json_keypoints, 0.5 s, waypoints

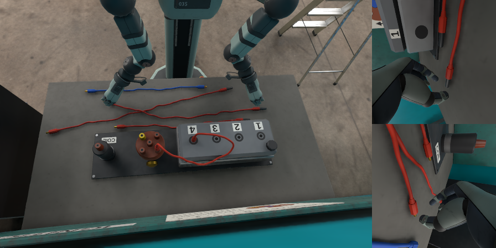R 420 -369 46, -19 -60 -78, 95 -32 2, 15, tips 13 20 104, 13 59 105, 6 36 62, -9 34 55. L 454 291 49, 1 65 -76, -100 1 0, 15, tips 13 -20 105, 12 -59 105, 5 -36 62, -8 -34 55. Base. Camera 863 -131 829, -37 10 -92, 9 99 7
{"right": {"points": [442.6, -297.4, 139.3, 403.2, -363.3, 45.6, 435.9, -374.6, 46.1], "thumb": [13.1, 20.1, 104.3], "index": [12.8, 58.6, 105.2], "middle": [5.6, 36.2, 61.8], "ring": [-8.6, 34.3, 55.2]}, "left": {"points": [453.0, 213.3, 140.2, 436.3, 291.1, 48.7, 471.2, 290.8, 48.8], "thumb": [12.5, -20.1, 104.7], "index": [12.4, -58.8, 105.2], "middle": [5.2, -36.3, 62.1], "ring": [-8.3, -33.7, 55.1]}, "base": [0.0, 0.0, 0.000]}

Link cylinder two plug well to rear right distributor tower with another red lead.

{"right": {"points": [443.2, -297.9, 131.6, 402.2, -364.0, 38.5, 434.9, -375.5, 38.8], "thumb": [12.9, 19.9, 104.3], "index": [12.7, 58.3, 105.2], "middle": [4.8, 36.6, 61.8], "ring": [-8.6, 34.2, 54.6]}, "left": {"points": [479.8, 214.0, 132.7, 462.7, 292.2, 41.6, 497.6, 292.1, 41.7], "thumb": [12.4, -20.1, 104.7], "index": [12.3, -58.2, 105.1], "middle": [5.2, -36.4, 61.6], "ring": [-8.3, -33.9, 55.0]}}
